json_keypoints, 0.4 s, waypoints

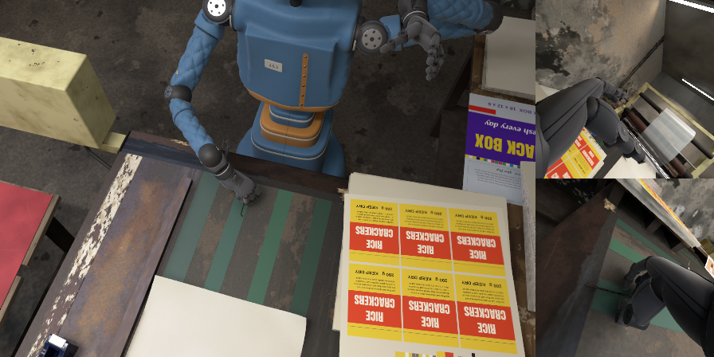R 556 -41 0, 1 3 -100, 26 96 3, 9, tips 18 28 107, 25 63 109, 6 44 75, -13 40 67. L 415 335 618, 91 -42 -4, -42 -88 -22, 96, tips 17 13 122, 29 -106 124, 6 -107 125, -18 -107 121. Camera 1244 233 1408, -48 -14 -87, -26 96 -1
{"right": {"points": [555.5, -44.3, 119.9, 552.7, -54.7, -0.5, 560.3, -26.9, 0.4], "thumb": [17.7, 28.0, 107.0], "index": [25.4, 62.6, 108.9], "middle": [5.6, 44.0, 74.8], "ring": [-13.1, 40.2, 66.7]}, "left": {"points": [306.6, 385.7, 622.8, 390.7, 283.8, 605.1, 439.7, 385.9, 630.3], "thumb": [16.8, 12.6, 122.0], "index": [29.1, -105.9, 123.5], "middle": [5.6, -106.9, 124.6], "ring": [-18.0, -107.0, 121.0]}}

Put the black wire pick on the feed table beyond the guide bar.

{"right": {"points": [555.2, -43.9, 117.4, 553.4, -50.4, -2.9, 559.0, -29.8, -2.2], "thumb": [17.7, 31.7, 107.1], "index": [25.1, 55.0, 108.9], "middle": [5.6, 44.0, 74.1], "ring": [-13.1, 40.2, 66.8]}, "left": {"points": [306.6, 385.8, 622.9, 390.7, 284.0, 605.2, 439.7, 386.1, 630.4]}}
